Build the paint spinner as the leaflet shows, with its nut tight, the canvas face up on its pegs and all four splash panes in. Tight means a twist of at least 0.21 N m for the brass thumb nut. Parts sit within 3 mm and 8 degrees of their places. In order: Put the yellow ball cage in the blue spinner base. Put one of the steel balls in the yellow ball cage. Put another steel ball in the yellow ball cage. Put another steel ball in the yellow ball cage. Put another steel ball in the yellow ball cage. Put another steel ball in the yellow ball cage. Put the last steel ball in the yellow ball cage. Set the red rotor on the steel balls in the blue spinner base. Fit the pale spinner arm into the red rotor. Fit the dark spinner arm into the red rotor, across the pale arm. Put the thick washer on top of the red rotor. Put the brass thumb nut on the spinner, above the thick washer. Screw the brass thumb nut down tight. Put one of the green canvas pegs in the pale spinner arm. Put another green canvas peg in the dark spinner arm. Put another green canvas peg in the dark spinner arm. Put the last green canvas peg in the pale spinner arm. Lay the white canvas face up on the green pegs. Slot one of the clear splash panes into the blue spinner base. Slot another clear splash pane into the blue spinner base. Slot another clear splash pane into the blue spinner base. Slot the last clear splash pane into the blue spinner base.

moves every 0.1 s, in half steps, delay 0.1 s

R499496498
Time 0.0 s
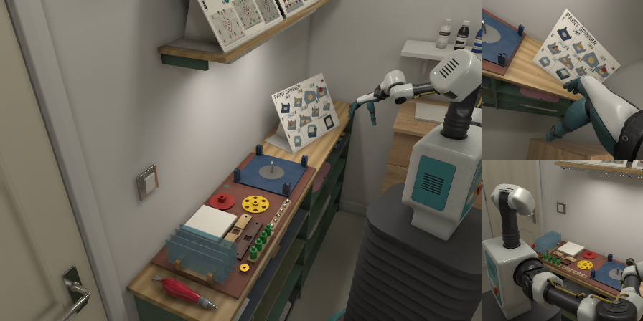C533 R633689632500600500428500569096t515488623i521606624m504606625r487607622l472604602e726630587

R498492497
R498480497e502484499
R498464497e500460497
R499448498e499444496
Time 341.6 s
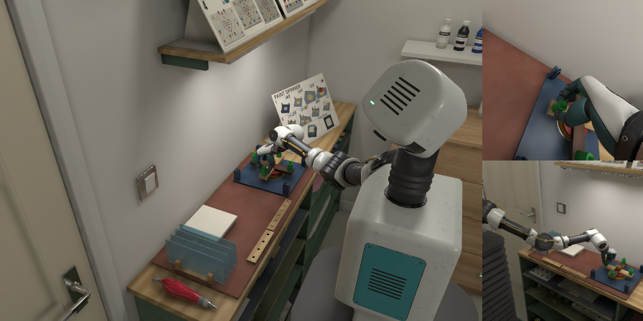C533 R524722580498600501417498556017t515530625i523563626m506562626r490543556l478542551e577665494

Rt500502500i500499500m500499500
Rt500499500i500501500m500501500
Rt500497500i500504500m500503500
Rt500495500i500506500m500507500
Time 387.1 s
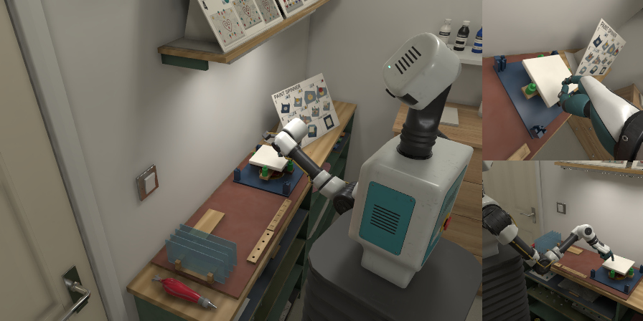C533 R543708572501600500490500599000t532578594i529610621m505540564r490538559l478538554e591692492

R478512456498470501500
R481514464500476500500
R486514473500484500500
R491514482501490502500
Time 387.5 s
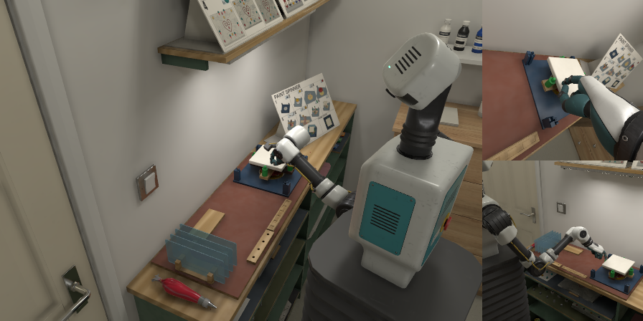C533 R539712564501600500470500595000t532578594i529610621m505540564r490538559l478538554e592696485

R497512490500494500500
hold
hold
hold
hold
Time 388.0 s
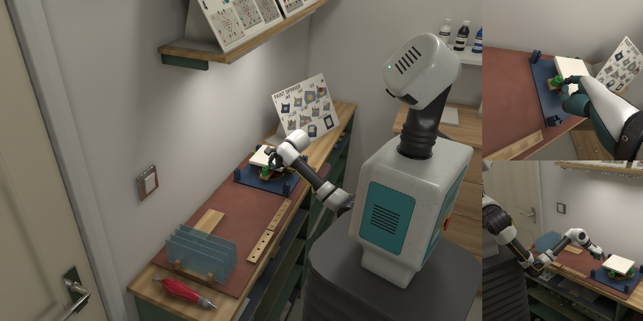C533 R538714562501600500466500594000t532578594i529610621m505540564r490538559l478538554e592697482

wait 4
R499504498
R499514498
R500520497500502503500
R502518499
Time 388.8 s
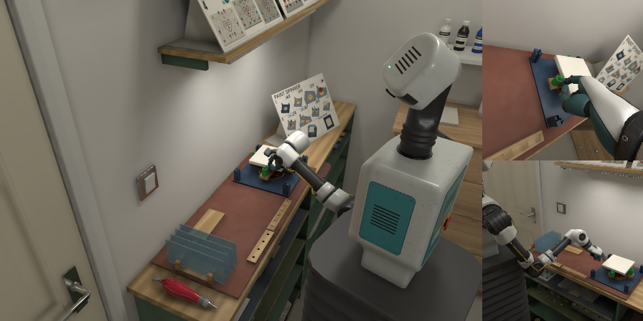C533 R538716562501600500467500594000t532578594i529610621m505540564r490538559l478538554e593697482

R502518499
R499514498
R499510498
R499506498
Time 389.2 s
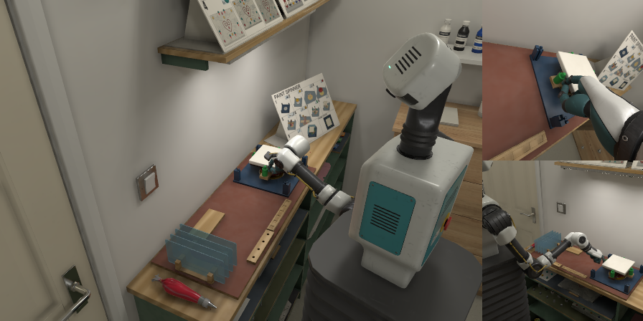C533 R538720563499600500467500594000t532578594i529610621m505540564r490538559l478538554e594698481

hold
R499498498
R497496500
R496496498
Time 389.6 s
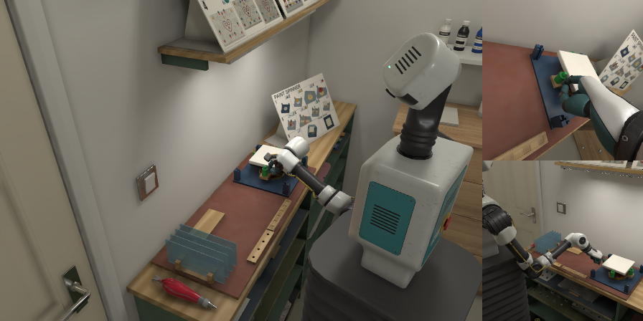C533 R537721563499600500467500594000t532578594i529610621m505540564r490538559l478538554e594698481

R496496498
hold
R499496498
R499496498
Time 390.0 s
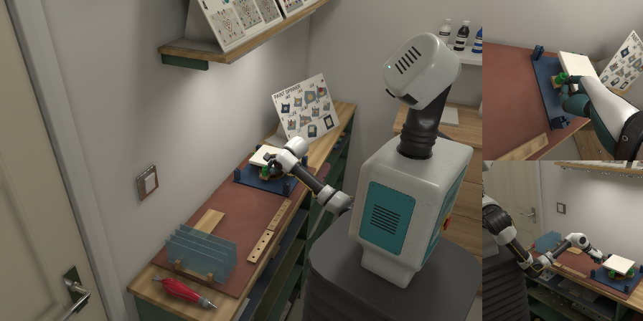C533 R537721563499600500467500594000t532578594i529610621m505540564r490538559l478538554e594698481

R497496500
hold
hold
hold
